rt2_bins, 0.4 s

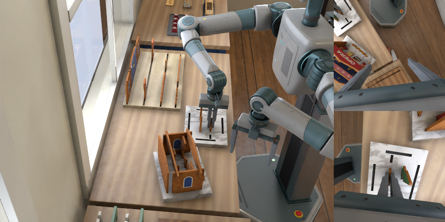R 434 49 50, 0 0 -100, 97 -22 0, 7. L 399 446 257, 0 0 -100, -81 58 0, 128. Base. Camera 878 1407 1343, -13 -75 -65, -99 15 3

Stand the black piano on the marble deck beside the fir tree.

0 128 128 128 128 128 128 212 128 128 128 128 128 128 0 128 128 128
